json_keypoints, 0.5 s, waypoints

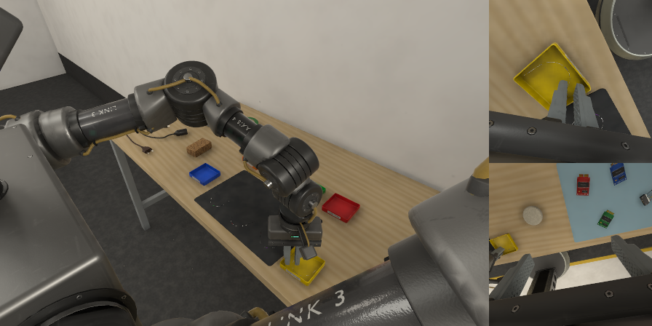R 543 -419 282, 0 0 -100, 0 -100 0, 110. L 471 -118 29, 0 1 -100, -70 71 1, 11. Camera 123 -395 633, 51 63 -59, 75 -66 -6
{"right": {"points": [542.6, -419.2, 402.5, 542.6, -354.2, 282.5, 542.6, -484.2, 282.5]}, "left": {"points": [471.5, -118.9, 148.6, 460.0, -107.2, 28.7, 481.8, -129.3, 28.5]}}

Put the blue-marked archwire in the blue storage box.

{"right": {"points": [542.6, -419.1, 402.5, 542.6, -354.1, 282.5, 542.6, -484.1, 282.5]}, "left": {"points": [470.8, -119.8, 131.8, 459.6, -108.1, 11.9, 481.3, -130.2, 11.7]}}
